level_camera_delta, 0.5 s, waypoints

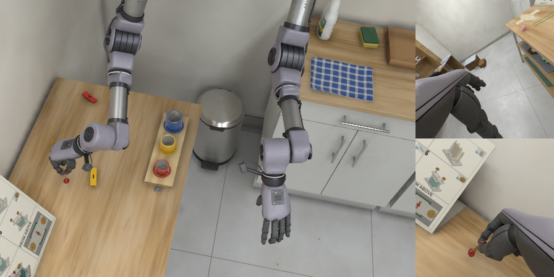R -322 1352 805, -9 100 -4, -99 -8 12, 0, tips 14 39 124, 21 50 125, 5 44 72, -11 40 64, -27 37 58. L 280 1250 612, 0 100 0, -15 0 99, 96, tips 15 12 123, 26 -105 124, 5 -106 125, -16 -106 122, -40 -102 103. Base. Camera 1452, 8 81 58, 100 -10 0

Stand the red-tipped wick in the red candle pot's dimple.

R570468517500426500501t502508497i499492497m500500495r500500495l500500497 L500500500
